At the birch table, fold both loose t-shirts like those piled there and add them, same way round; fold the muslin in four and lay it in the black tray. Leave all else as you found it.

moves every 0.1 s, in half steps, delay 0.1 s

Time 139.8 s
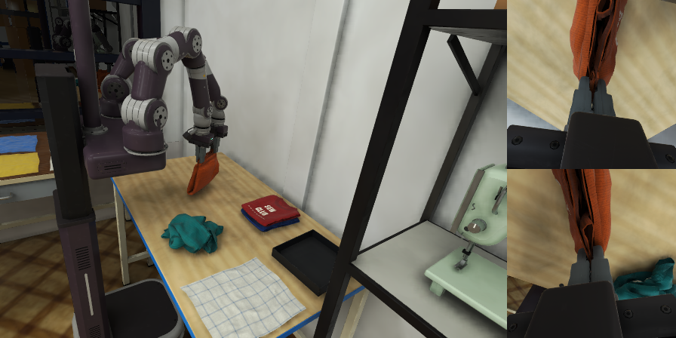C524 R458629546498600506594504466006e447510513 L468629575495600496406497535007e430516564

R498498499
hold
hold
hold
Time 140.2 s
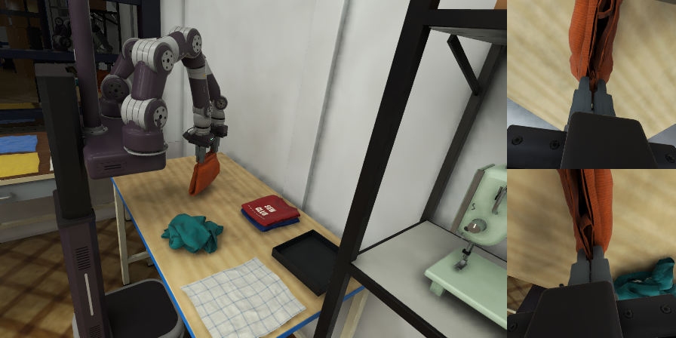C524 R458629546498600506594504466006e447510513 L468629575495600496406497535007e430516564

hold
hold
hold
hold
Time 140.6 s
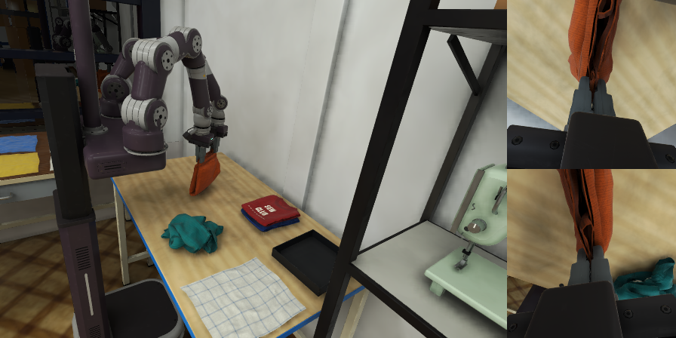C524 R458629546498600506594504466006e447510513 L468629575495600496406497535007e430516564

hold
hold
hold
hold
